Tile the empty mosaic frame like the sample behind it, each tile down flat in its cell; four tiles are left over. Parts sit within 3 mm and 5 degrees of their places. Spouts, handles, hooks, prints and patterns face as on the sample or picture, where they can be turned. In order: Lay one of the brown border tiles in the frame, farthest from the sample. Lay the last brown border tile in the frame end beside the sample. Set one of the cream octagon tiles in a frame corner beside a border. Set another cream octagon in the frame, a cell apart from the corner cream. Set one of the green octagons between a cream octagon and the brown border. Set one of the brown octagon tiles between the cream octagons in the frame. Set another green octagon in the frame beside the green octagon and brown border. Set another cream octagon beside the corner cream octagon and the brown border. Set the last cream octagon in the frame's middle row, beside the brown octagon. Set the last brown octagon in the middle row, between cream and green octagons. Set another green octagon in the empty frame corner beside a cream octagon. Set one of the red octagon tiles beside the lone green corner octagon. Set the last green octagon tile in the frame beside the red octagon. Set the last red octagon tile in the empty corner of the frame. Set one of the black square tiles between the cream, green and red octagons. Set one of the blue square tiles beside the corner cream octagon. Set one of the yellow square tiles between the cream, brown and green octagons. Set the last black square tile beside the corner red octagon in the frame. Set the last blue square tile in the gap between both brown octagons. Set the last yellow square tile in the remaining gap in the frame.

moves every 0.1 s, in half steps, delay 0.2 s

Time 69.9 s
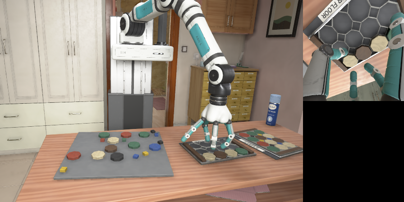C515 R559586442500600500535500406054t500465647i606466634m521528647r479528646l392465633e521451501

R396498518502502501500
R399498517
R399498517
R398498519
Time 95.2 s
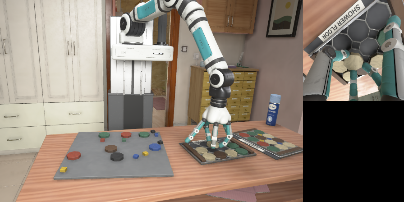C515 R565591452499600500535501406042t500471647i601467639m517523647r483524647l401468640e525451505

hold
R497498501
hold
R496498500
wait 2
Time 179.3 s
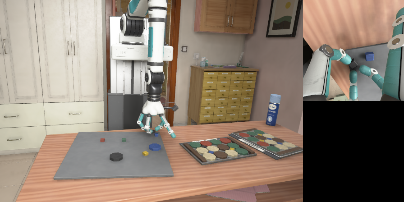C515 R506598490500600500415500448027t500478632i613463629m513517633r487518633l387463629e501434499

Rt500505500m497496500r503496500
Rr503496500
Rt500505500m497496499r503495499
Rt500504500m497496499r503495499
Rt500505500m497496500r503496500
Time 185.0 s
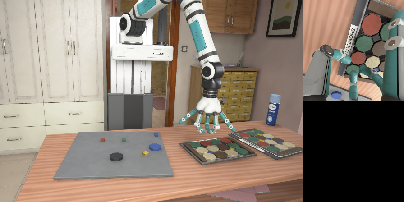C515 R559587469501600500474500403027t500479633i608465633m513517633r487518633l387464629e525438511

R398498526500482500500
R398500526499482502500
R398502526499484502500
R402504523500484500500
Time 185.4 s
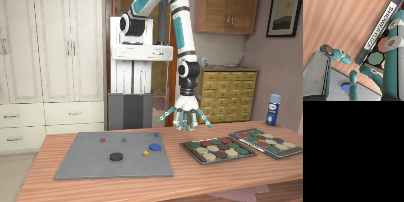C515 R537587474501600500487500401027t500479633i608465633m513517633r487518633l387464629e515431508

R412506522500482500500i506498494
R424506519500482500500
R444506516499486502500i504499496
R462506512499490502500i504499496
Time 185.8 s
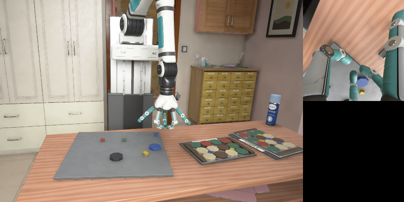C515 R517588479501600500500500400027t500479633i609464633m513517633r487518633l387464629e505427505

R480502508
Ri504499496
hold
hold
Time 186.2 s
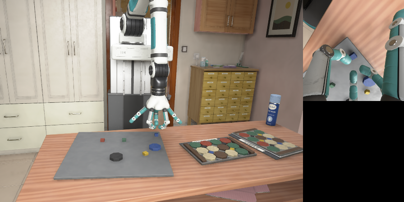C515 R510589481500600500506500400027t500478633i610464632m513517633r487518633l387464629e500427503

hold
R497518501
R497538501
R497538501
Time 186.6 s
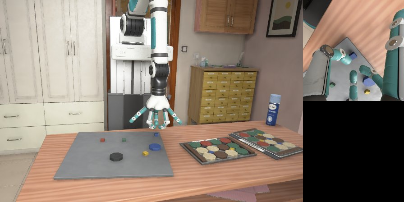C515 R510589481500600499506499400027t500478633i610465632m513517633r487518633l387464629e501427503

R499528502
R499516502
R498510504
hold
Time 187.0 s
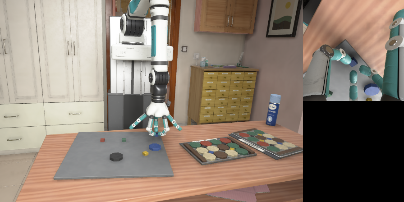C515 R510597480500600500506500400027t500478633i610465632m513517633r487518633l387464629e502434499

hold
Rt500502500i503499497m499498500r501498500
R497498501t500505500m497496500r503496500
Rt500505500r503496500
Rt500505500m497496500r503496500
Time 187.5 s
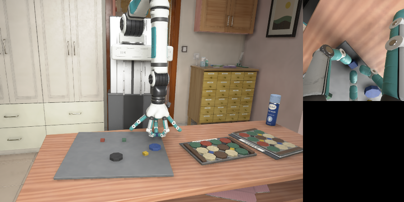C515 R510598481500600500506500400026t500479633i610465632m513517633r487517633l387464629e502435499

Rt500505500m497496500r503496500
Rt500505500m497496500r503496500
Rt500501499m499499499r501499499
Rt500502497i501500499m498498497r502498497l504501504
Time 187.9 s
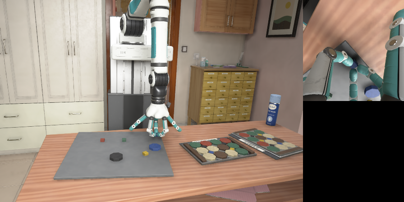C515 R510598480500600499506499400015t500485633i610465632m510513633r490513633l387464629e502435499

R499498502i499500501l506502505
R499488502i498500501m499498498r501498498l506502505
R500478500i499500501l504501503
R515468492500506500500t500502499i499500501r500498499l505501504
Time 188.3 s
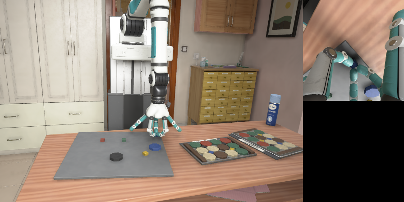C515 R510598480500600500506500400014t500485633i609465633m509513633r491513633l390464632e502435499

R533464484500510500500i497501502
R556468471500512500500i499501501m500498499l504501503
R577478461500516500500
R587488455501518498500i498501501r501499499
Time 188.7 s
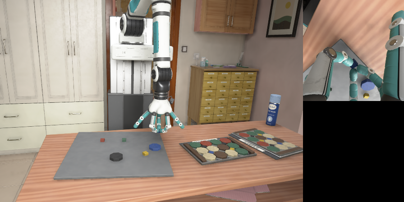C515 R514592478500600499502499400014t500485633i607465635m509513633r491512633l396466637e503431502

R587496455501518498500i498500501
R584498456500518500500
R586498457500518500500i497501502
R587498455500518500500
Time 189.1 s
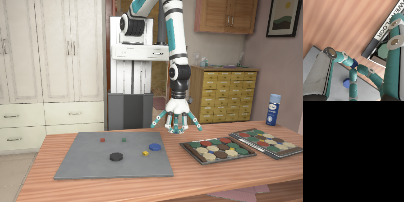C515 R532589469500600500489500401014t500485633i604466636m509512633r490512633l398467638e511433505

R587500455499516497500
R584502456499516497500
R583506458498518499500
R574510462498518499500
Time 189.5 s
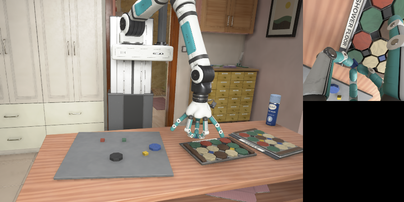C515 R552589459500600500476500403014t500485633i602467638m509512633r491512633l398467638e519442505

R562512467498516499500
R546512477499514497500
R530510486499510497500
R513504493500506500500
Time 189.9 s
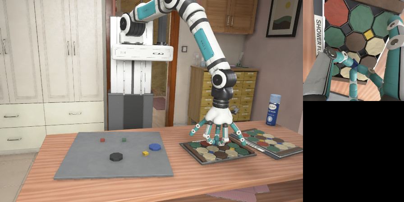C515 R569592450499600500463500407014t500485633i602467638m509512633r491512633l398467638e526454504

R501498498500502500500
hold
hold
R497506501
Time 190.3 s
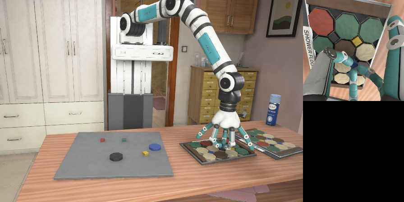C515 R573594448500600500458500409014t500485633i602467638m509512633r491512633l398467638e527459504

R496514503
R496516503
R497512501
R497508501
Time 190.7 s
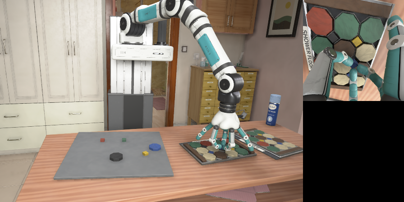C515 R573595448500600500459500409014t500485633i602467638m509512633r491512633l398467638e527460504

R498504504
Rt500501500m500499500r501500500
Rt500499500m500501500r500501500
R497498501r499501500
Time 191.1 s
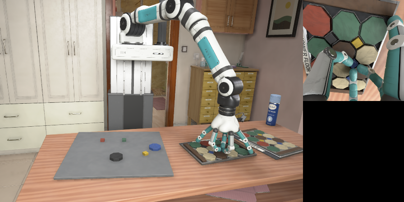C515 R573598448500600500459500409014t500485633i602467638m509512633r491512633l398467638e528462504

Rt500498500m501501500
Rt500497500i503499498m502502500r498502500l497499498
Ri505498496m502502500l495498496
Rr499502500
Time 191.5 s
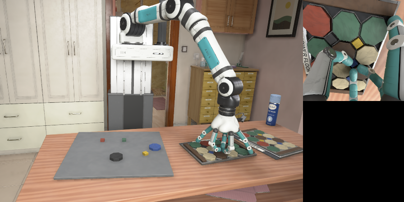C515 R573598448500600500459500409016t500484633i602467638m509513633r490513633l398467638e528462503

R499496502i505498496l495499496
R497486501i505498496l495499496
R495474502t500499500i505498496m501501500r499501500l495499496
R480462499500504500500t500497500i504499497m502503500r498503500l496499497
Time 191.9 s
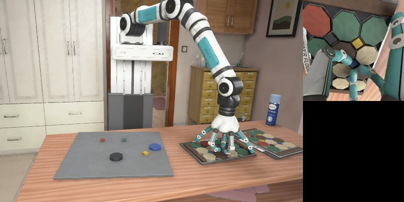C515 R573598448500600500459500409021t500481633i607465634m511515633r489515633l393465634e528462504

R462454496500510500500
R432458492500516500500i501500499m501502500l499500499
R409468488500520500500
R396482488500520500500l498499498
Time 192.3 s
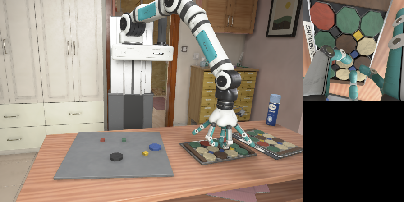C515 R569591447500600500455500410026t500479633i612464630m513517633r487517633l388464630e525454503

R394494487500520500500i502499497
R394498487500520500500
R392498486500518500500l499500499
R392498486500518500500
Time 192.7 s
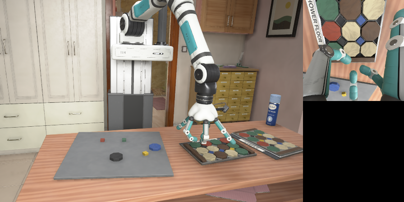C515 R548587444500600500442500418028t500478633i610464632m513518633r487518633l388464630e514445500

R395500485499520502500
R395500485499520502500i504499496
R396502488500520500500
R405506488500520500500
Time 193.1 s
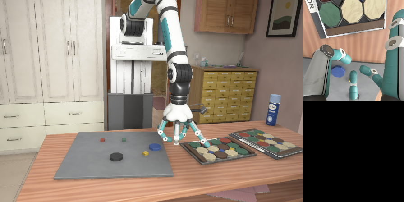C515 R524587441501600500431500428028t500478633i609464632m513518633r487518633l387464629e502441496

R420506489499520502500
R440506493501516503500
R461506497500510500500
R480504499500506500500
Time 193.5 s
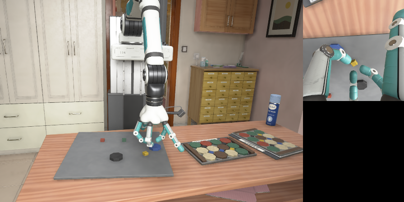C515 R502588437500600500420500441028t500478633i610464632m513518633r487518633l387464629e489441492

R493500501
hold
hold
hold
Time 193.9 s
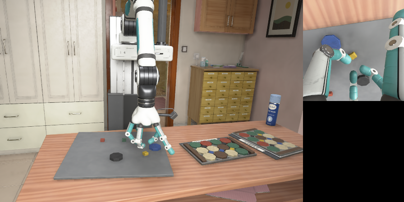C515 R499589437500600500417500444028t500478633i610464632m513518633r487518633l387464629e488441492

R499516502
R499536502500498500500
R499538502
R499528502
R498516504
